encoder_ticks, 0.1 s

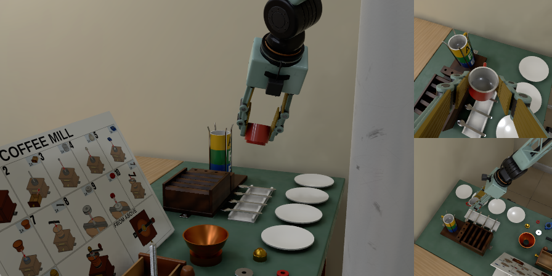R joints -16 36 109 -35 -1 52, 915 254 194, 56 17 -81, 4 -98 -18, 59. Torso joints 162. Base. Camera -204 278 454, 96 9 -25, 9 -100 -1
1869,2457,3290,1647,2035,2640,59,162,0,0,2048

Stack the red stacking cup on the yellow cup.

1854,2460,3261,1633,2083,2672,51,162,0,0,2048
